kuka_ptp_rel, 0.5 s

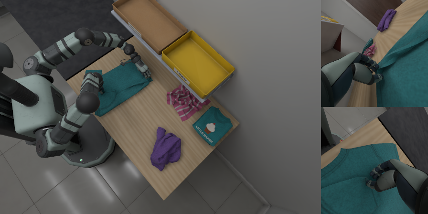R joints 127 -10 60 106 29 -22 -72, 320 97 850, 9 -37 -93, -26 89 -38, 15, tips 12 26 104, 18 53 105, 4 53 105, -10 53 102. L joints 108 13 0 63 -53 -16 -49, 628 113 849, 17 -30 -94, -39 85 -34, 17, tips 12 -24 104, 18 -54 105, 3 -54 105, -10 -55 102. Torso joints 651. Base. Camera 464 -465 1963, 16 29 -95, 94 -34 6

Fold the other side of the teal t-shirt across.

R: PTP_REL {A1 2.78, A2 -4.00, A3 4.56, A4 -5.30, A5 1.50, A6 -5.12, A7 3.20}
R: GRIP(32.2)
R: SET_thumb({thumb_x -0.1, thumb_y -8.2, thumb_z -0.3})
R: SET_index({index_x 0.0, index_y 7.1, index_z 0.0})
R: SET_middle({middle_x -0.1, middle_y 7.2, middle_z 0.0})
R: SET_ring({ring_x 0.0, ring_y 7.1, ring_z 0.0})
L: PTP_REL {A1 4.30, A2 3.12, A3 -2.68, A4 3.29, A5 -2.60, A6 -2.28, A7 -0.68}
L: GRIP(33.5)
L: SET_thumb({thumb_x -0.1, thumb_y 7.1, thumb_z -0.4})
L: SET_index({index_x 0.1, index_y -6.2, index_z 0.0})
L: SET_middle({middle_x 0.0, middle_y -6.8, middle_z -0.3})
L: SET_ring({ring_x 0.0, ring_y -7.2, ring_z 0.0})
